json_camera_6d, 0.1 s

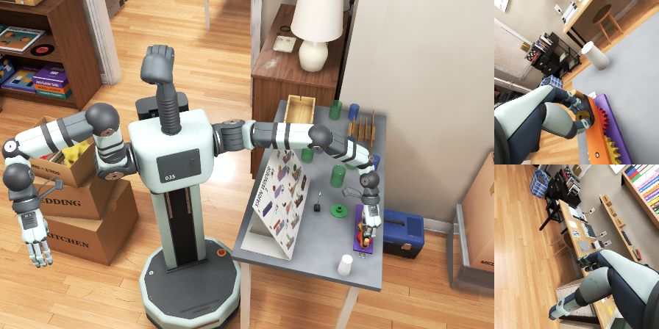R -530 218 1150, -1 71 71, 34 67 -66, 81, tips 13 -10 103, 18 89 104, 3 90 105, -11 90 102. L 443 248 1618, 0 70 71, -16 -71 69, 17, tips 14 -24 104, 20 -52 104, 5 -56 104, -8 -35 47. Base. Camera 1382, 1 -71 -71
{"right": {"position": [-0.530, 0.218, 1.150], "rotation": [0.942, -0.229, 0.245, 0.335, 0.670, -0.662], "gripper": 0.081, "thumb": [0.013, -0.010, 0.103], "index": [0.018, 0.089, 0.104], "middle": [0.003, 0.090, 0.105], "ring": [-0.011, 0.090, 0.102]}, "left": {"position": [0.443, 0.248, 1.618], "rotation": [-0.988, 0.109, -0.111, -0.155, -0.705, 0.692], "gripper": 0.017, "thumb": [0.014, -0.024, 0.104], "index": [0.020, -0.052, 0.104], "middle": [0.005, -0.056, 0.104], "ring": [-0.008, -0.035, 0.047]}, "base": [0.000, 0.000, 0.000]}

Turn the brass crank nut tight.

{"right": {"position": [-0.530, 0.219, 1.150], "rotation": [0.942, -0.229, 0.245, 0.335, 0.671, -0.661], "gripper": 0.081, "thumb": [0.013, -0.010, 0.103], "index": [0.018, 0.089, 0.104], "middle": [0.003, 0.090, 0.105], "ring": [-0.011, 0.090, 0.102]}, "left": {"position": [0.445, 0.249, 1.617], "rotation": [-0.996, 0.059, -0.063, -0.086, -0.711, 0.698], "gripper": 0.002, "thumb": [0.012, -0.044, 0.097], "index": [0.019, -0.046, 0.102], "middle": [0.005, -0.050, 0.102], "ring": [-0.008, -0.036, 0.046]}, "base": [0.000, 0.000, -0.001]}
